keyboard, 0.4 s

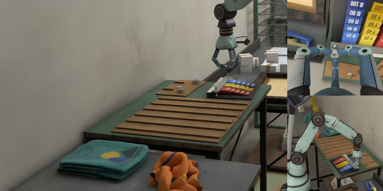R 339 484 2080, 1 100 -1, -69 0 -72, 18, tips 0 -18 131, 14 8 131, -14 8 131. Base. Camera 559, -2 27 96, 100 7 0

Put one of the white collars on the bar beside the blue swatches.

> f12 s2 l1 x15
